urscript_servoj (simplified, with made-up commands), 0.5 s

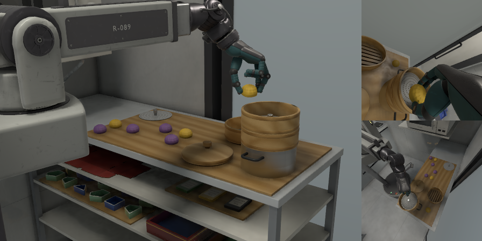R joints -4 91 30 -29 -65 32, 646 -31 242, -9 -19 -98, 91 -42 0, 39, tips 15 18 122, 24 72 123, 6 73 123, -9 31 77, -18 32 69. Torso joints 697. Base. Camera -195 -826 523, 57 76 -31, 79 -61 -2
servoj([-0.0785, 1.5807, 0.030, -0.5124, -1.1294, 0.5593])
rq_move(148)
set_thumb([0.015, 0.018, 0.122])
set_index([0.024, 0.072, 0.123])
set_middle([0.006, 0.073, 0.123])
set_ring([-0.009, 0.031, 0.077])
set_little([-0.018, 0.032, 0.069])
set_torso([0.697])
set_base([0.000, 0.000, 0.0000])

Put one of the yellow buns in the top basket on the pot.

servoj([0.0616, 1.5505, 0.048, -0.4780, -1.0549, 0.4801])
rq_move(155)
set_thumb([0.015, 0.020, 0.122])
set_index([0.024, 0.071, 0.123])
set_middle([0.006, 0.072, 0.123])
set_ring([-0.009, 0.030, 0.076])
set_little([-0.018, 0.033, 0.070])
set_base([0.000, 0.000, -0.0001])
